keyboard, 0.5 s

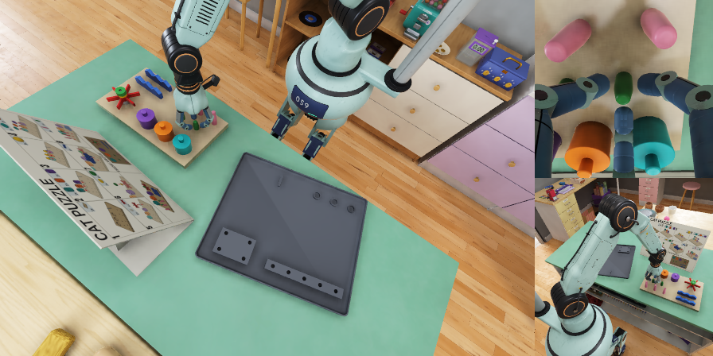R -135 632 469, -1 100 1, 30 2 -95, 28, tips 0 -23 146, 19 11 147, -19 11 147. Base. Camera 688, 13 90 42, 99 -14 0

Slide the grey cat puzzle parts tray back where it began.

> d41 r32 s17 e3 x5 thumb 0 -1 0 index -1 1 0 middle 1 0 0
